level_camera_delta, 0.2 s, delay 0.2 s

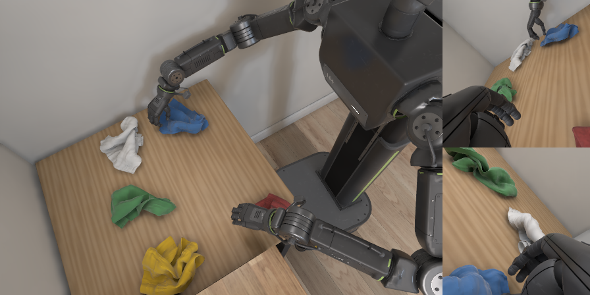R -302 933 643, -3 100 -2, -74 -3 -68, 22, tips 12 22 105, 18 57 106, 3 57 105, -11 58 102, -23 59 92. L 6 860 244, -16 99 7, 89 17 -43, 50, tips 13 -8 105, 18 -71 105, 4 -71 105, -11 -71 102, -23 -73 92. Base. Camera 1802, -8 87 48, 100 9 0

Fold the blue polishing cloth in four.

R502521501497501503508t500496500i500505500m500504500r500504500l500504500 L500500500500500500501t500500500i500501500m500500500r500501500l500500500 B500500500
